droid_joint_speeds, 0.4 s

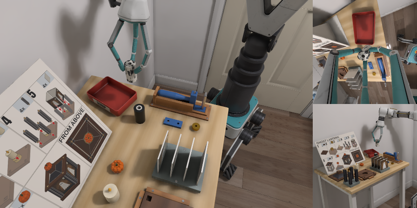R joints 98 57 -76 125 85 -94 -85, 588 -218 158, 26 3 -96, -85 47 -22, 32, tips 0 -20 200, 19 11 200, -20 13 199. Torso joints 253. Base. Camera 934 174 598, -49 -41 -77, -64 77 0

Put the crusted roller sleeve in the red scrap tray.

[-0.27, 0.12, -0.15, -0.16, -0.36, 0.25, 0.10, 0.90, 0.000, 0.000, 0.000, 0.000, 0.000, 0.000, 0.000, 0.000, 0.000, 0.000, 0.000, 0.000, 0.000]
